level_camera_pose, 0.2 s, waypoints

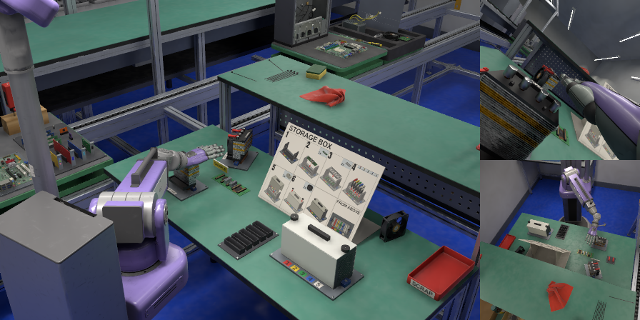R -134 1070 1710, 36 88 32, 65 -48 59, 27, tips 56 104 74, 27 141 91, 4 150 97, -17 142 93, -40 121 81. Base. Camera 1165, 0 52 86, 100 0 0
R467768677536588532565452559027t500500500i500500500m500500500r500500500l500500500 B500500500

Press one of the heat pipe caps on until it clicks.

R466768678536588532565452559027
